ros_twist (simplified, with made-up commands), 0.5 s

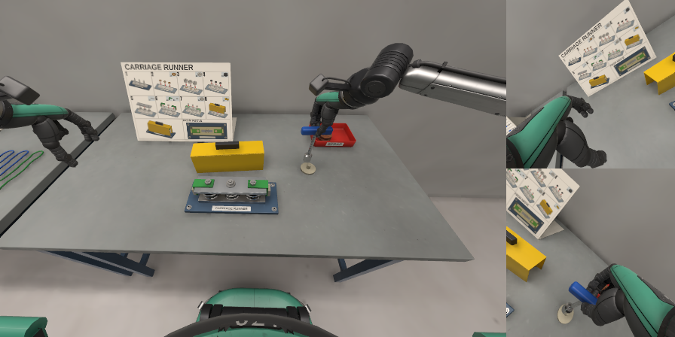R 549 -174 989, 2 3 -100, 99 15 2, 14, tips 16 31 124, 20 61 126, 4 60 125, -13 58 122, -28 56 109. L 426 417 1017, 0 0 -100, -99 -16 0, 72, tips 15 -3 124, 24 -90 125, 6 -90 125, -10 -40 66, -22 -39 59. Base. Camera 138 2 1289, 65 2 -76, 2 -100 0

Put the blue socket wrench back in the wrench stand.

right_twist: {linear: {x: 0.013, y: -0.034, z: -0.046}, angular: {x: 0.00, y: 0.01, z: -0.06}}
right_gripper: {position: 0.000}
right_thumb: {thumb_x: -0.003, thumb_y: 0.000, thumb_z: 0.000}
right_index: {index_x: 0.000, index_y: 0.000, index_z: 0.000}
right_middle: {middle_x: 0.000, middle_y: 0.002, middle_z: 0.002}
right_ring: {ring_x: 0.000, ring_y: 0.000, ring_z: 0.000}
right_little: {little_x: 0.000, little_y: 0.000, little_z: 0.000}
left_twist: {linear: {x: 0.000, y: 0.000, z: 0.000}, angular: {x: 0.00, y: 0.00, z: 0.00}}
left_gripper: {position: 0.072}
left_thumb: {thumb_x: 0.000, thumb_y: 0.000, thumb_z: 0.000}
left_index: {index_x: 0.000, index_y: 0.000, index_z: 0.000}
left_middle: {middle_x: 0.000, middle_y: 0.000, middle_z: 0.000}
left_ring: {ring_x: 0.000, ring_y: 0.000, ring_z: 0.000}
left_little: {little_x: 0.000, little_y: 0.000, little_z: 0.000}
cmd_vel: {linear: {x: 0.000, y: 0.000}, angular: {z: 0.000}}
